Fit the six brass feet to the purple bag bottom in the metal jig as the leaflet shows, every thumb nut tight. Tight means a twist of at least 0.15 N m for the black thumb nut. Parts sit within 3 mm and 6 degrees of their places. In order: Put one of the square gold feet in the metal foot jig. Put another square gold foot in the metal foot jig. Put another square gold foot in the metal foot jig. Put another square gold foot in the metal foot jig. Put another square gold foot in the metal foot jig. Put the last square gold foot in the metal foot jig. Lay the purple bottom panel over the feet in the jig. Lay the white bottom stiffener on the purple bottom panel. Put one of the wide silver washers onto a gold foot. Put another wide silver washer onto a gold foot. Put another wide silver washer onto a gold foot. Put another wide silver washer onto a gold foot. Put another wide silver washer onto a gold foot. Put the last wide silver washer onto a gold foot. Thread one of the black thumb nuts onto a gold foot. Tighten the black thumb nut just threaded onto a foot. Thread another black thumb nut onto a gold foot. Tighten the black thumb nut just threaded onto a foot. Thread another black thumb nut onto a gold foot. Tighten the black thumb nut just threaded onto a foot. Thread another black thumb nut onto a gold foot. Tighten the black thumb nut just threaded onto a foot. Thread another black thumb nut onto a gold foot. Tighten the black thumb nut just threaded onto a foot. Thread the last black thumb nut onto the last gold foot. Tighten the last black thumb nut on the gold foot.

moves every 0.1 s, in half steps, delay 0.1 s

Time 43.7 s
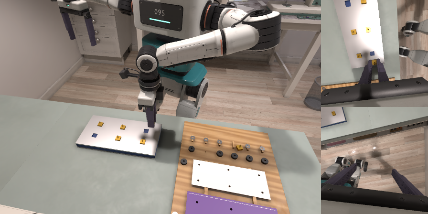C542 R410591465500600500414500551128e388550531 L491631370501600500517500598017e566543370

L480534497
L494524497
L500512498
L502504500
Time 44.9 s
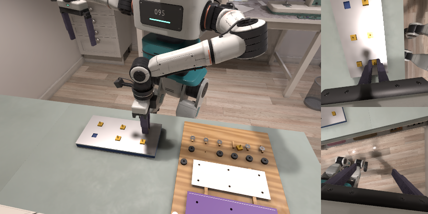C542 R410591464500600500414500551128e388550531 L488639370500600500517500599017e559548370

hold
L500502500
hold
hold
L500502500500500500511
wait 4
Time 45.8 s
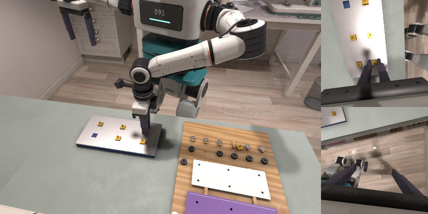C542 R410591464500600500414500551128e388550531 L488640370500600500517500599028e559549370

hold
L500492500
L500480500
L500462500
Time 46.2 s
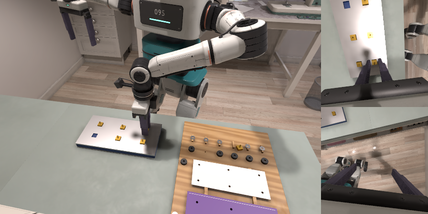C542 R410591464500600500414500551128e388550531 L488638370500600500517500599028e559548370

L500442500
L500430500
L500430500
L500442500
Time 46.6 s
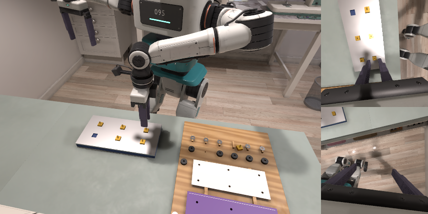C542 R410591465500600500414500551128e388550531 L488623370500600500517500599028e561542371

L500460500
L500478500
L500492500
hold
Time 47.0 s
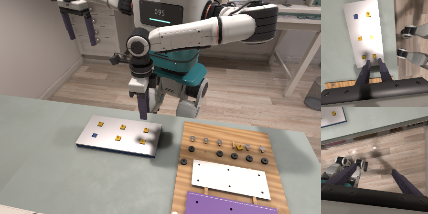C542 R410591465500600500414500551128e388550531 L488618370500600500517500599028e562539371

L500500500
hold
B504500497
B516500489
B530499480
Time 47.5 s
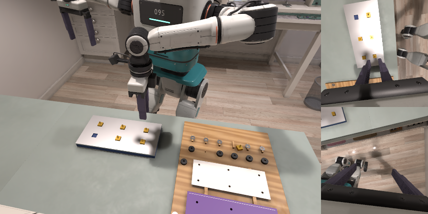C542 R409590464500600500415500552128e387550530 L485617369500600499518501598028e559539368

B536499476
B531500480
B516500490
hold
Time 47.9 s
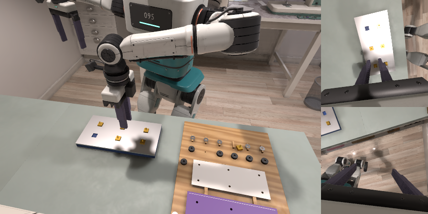C542 R400591459500600500418500557128e383550527 L471618359500600500524500597028e545539356

hold
hold
hold
hold
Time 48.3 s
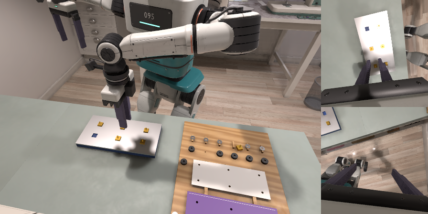C542 R401591460500600500418500557128e383550527 L472618360500600500523500597028e546539356

hold
L516502498500498500500
L535504497500496500500
L561506496500494500500
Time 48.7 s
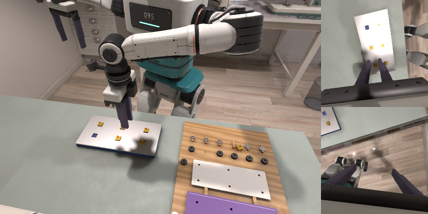C542 R401591460500600500418500557128e383550527 L474618360500600500522500597028e547539356

L583508495500490500500
L596510492500490500500
L600510491500490500500
L604510492500488498500
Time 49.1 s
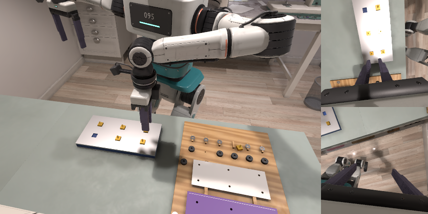C542 R401591460500600500418500557128e383550527 L496620358499600499515501599028e571542357

L604510494500488498500e599518527
L604510492500488498500e598518537
L604512492502490498500
L604512492502490498500
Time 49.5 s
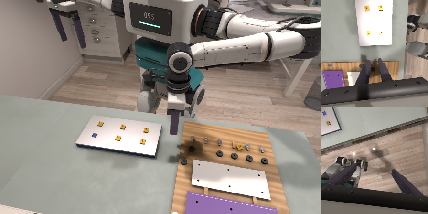C542 R401591460500600500418500557128e383551527 L519622356499600500506500600028e594547365

L604510492500488498500
L604510492500488498500
L604510492500488498500
L604510492500488498500
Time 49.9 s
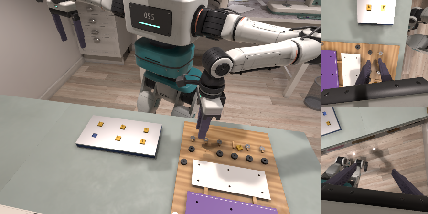C542 R401591460500600500418500557128e383551527 L542625354499600500497500600028e613558380

L604512492498490498500
L604512490498490498500
L600514489500488498500
L588518491500490498500e522534561
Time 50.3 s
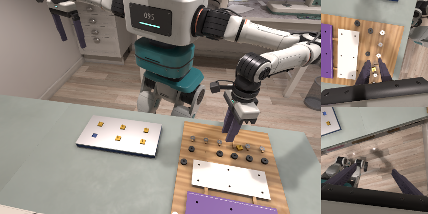C542 R401591460500600500418500557128e383551527 L565628352499600499488500599028e624568399

L570524493501492496500e514530546
L541526495e507516525
L516526498500498498500e505500511
L504516499e502496502
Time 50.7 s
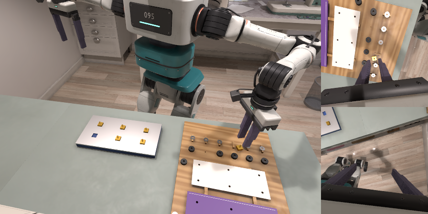C542 R401591460500600500418500557128e383550527 L575633351500600500484500599028e627572406

hold
hold
hold
L498500500500468500500
L498500500500432500500e500504500
